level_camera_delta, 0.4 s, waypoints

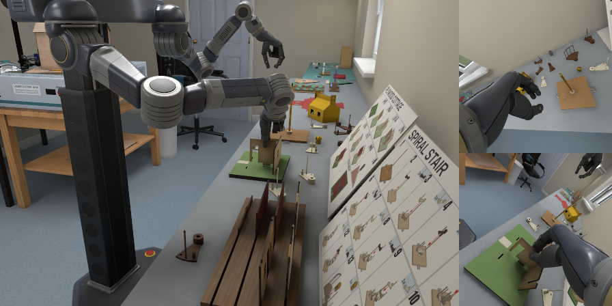R 112 345 1029, -2 99 15, 4 -15 99, 0, tips 16 41 124, 19 54 125, 7 51 125, -10 40 58, -21 38 54. L 175 157 1462, 2 100 -2, -100 1 -8, 18, tips 15 -30 125, 23 -63 125, 6 -63 125, -10 -40 66, -21 -39 60. Base. Camera 438, 0 35 94, 100 0 0

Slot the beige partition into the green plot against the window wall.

R500508500t504533483i500484493m497482489r499500500l501500500 L500500500500500500501t500500500i500500500m500500500r500500500l500500500
